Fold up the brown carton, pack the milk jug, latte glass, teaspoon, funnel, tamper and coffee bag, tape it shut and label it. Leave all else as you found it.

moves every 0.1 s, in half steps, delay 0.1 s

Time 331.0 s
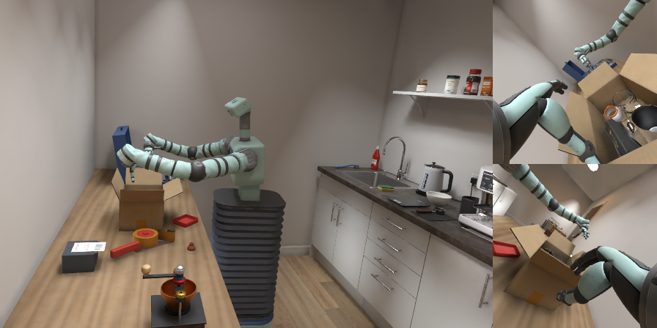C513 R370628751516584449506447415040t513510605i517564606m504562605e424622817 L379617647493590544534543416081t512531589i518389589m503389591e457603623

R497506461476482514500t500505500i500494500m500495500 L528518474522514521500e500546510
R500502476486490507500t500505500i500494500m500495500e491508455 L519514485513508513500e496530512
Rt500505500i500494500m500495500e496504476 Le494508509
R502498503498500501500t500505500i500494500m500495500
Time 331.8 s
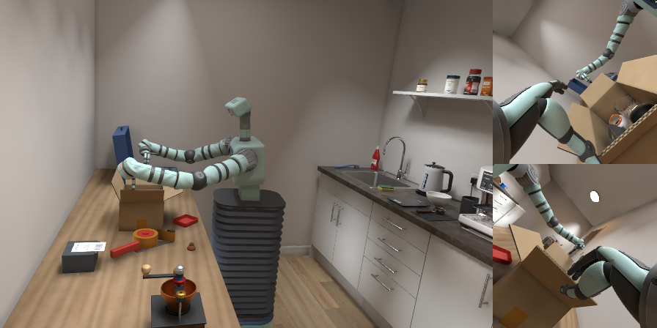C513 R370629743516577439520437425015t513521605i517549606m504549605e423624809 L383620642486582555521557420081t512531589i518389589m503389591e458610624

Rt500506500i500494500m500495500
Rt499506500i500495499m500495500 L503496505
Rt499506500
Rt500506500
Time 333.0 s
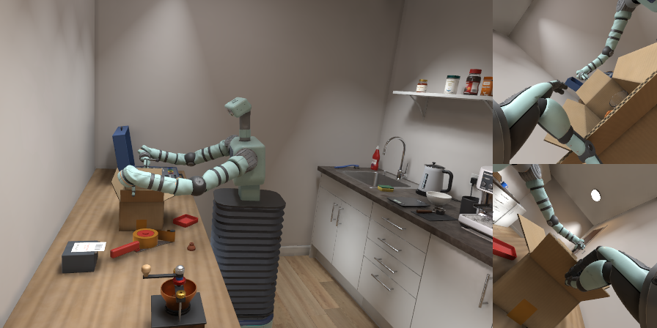C513 R370639740516578439519437425000t512535605i518542606m504541605e425628806 L382630646486582555521557420081t512531589i518389589m503389591e457620628

R517466447512500504500t501503499i500497499m500500499 L492474559491500497500
R518464442515500504500 L488474564489500498500
R519474436518500505500i500498499 L486482565489500498500t501500500i500501500
R518486434518500505500 L488494567489500498500
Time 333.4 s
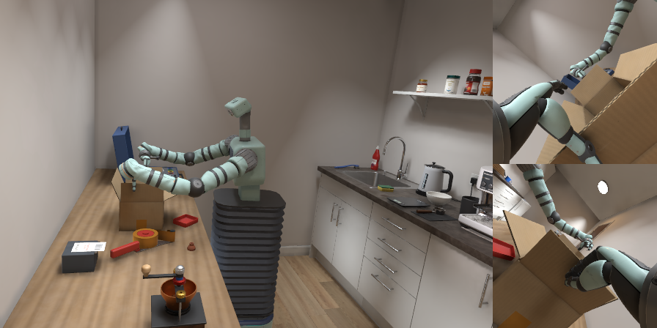C513 R374633727514584448521446418000t512534605i518542605m504540604e422625801 L379626658488587548522550416081t513532589i518389589m503389591e454620631

R518498437518500505500t500504498 L488508567489500498500
R518512442516500506500i500497499 L488522567485500496500t500499500
R518522452515500504500m500500501 L489534561478498496500
R513530462514500503500 L490546556472500495500
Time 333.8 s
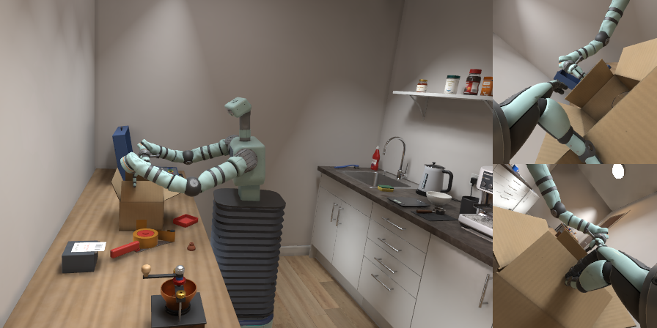C513 R377634715511590459523457413000t512534604i518542605m504540604e421622795 L376629671490591540523541412081t513531589i518390589m503389591e451621636

R510536472512500504500t501504499 L491554547468500493500
R508538480513500505500 L494560538468500493500
R507538488514500503500 L496564529468500493500t501499501
R504536495512502504500 L496566519468498493500t502499501
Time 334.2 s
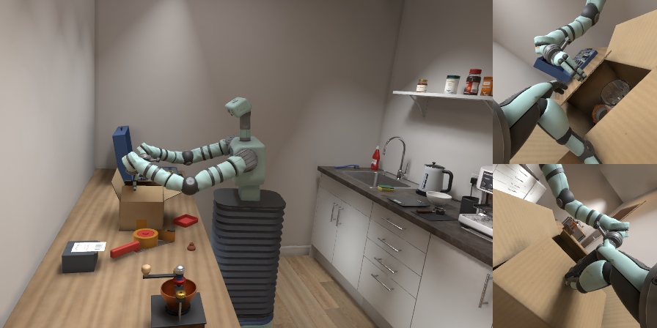C513 R379643708508595470524469408000t512534604i518541605m504541605e421622788 L373643681497599515524515404081t512531588i518390589m503389591e447622643

R501510509509502503500t501506498i499496498m500499499 L501552512475498495500
R502466528t502513495i498490496m500496498 L502524506489500498500
R516440528502500506500t503519492i498486494m500494497 Lt502499502
R540448512505502518500
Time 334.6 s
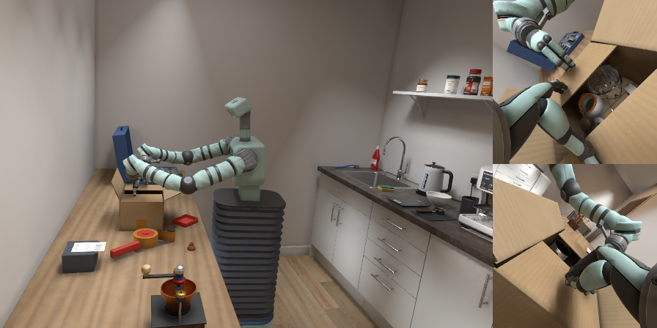C513 R379643710506597475524474406000t512536604i518542605m503540605e421621790 L373652682500600500525500403081t513531588i518390589m503389590e446622646

R565464489506504527500m501495497e501502540
R583478470507504532500t504514495i499490496m501497498
R591486459508504533500t503510496i500493497m501498498 Lm501501501
R593486458508504533500t502503498i501498499m500500499
